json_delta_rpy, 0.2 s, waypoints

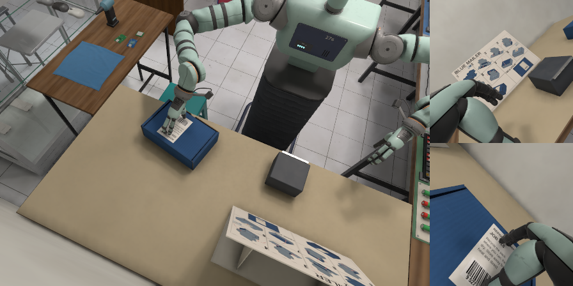R 595 -359 82, 4 -1 -100, 97 -22 4, 78, tips 13 -5 105, 18 82 106, 4 89 104. L 460 299 171, 20 -24 -95, -93 25 -26, 75, tips 13 5 105, 18 -83 105, 3 -83 105. Base. Camera 1036 -101 905, -46 -11 -88, -39 92 9

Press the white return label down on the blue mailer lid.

{"right": {"position": {"x": -2.7, "y": -3.7, "z": 23.5}, "rotation": {"roll": 0.4, "pitch": 1.1, "yaw": 0.0}, "grip": 0.89, "thumb": {"thumb_x": 0.0, "thumb_y": 2.6, "thumb_z": 1.1}, "index": {"index_x": 0.0, "index_y": -0.2, "index_z": 0.3}, "middle": {"middle_x": 0.0, "middle_y": -6.0, "middle_z": 1.4}}, "left": {"position": {"x": 0.5, "y": -0.1, "z": -0.5}, "rotation": {"roll": 0.1, "pitch": -0.1, "yaw": -0.1}, "grip": 0.92, "thumb": {"thumb_x": 0.5, "thumb_y": 0.2, "thumb_z": -0.5}, "index": {"index_x": 0.0, "index_y": 0.2, "index_z": 0.0}, "middle": {"middle_x": 0.5, "middle_y": 0.6, "middle_z": 0.4}}, "base": {"forward": -0.4, "left": 0.4, "turn_left": 0.0}}
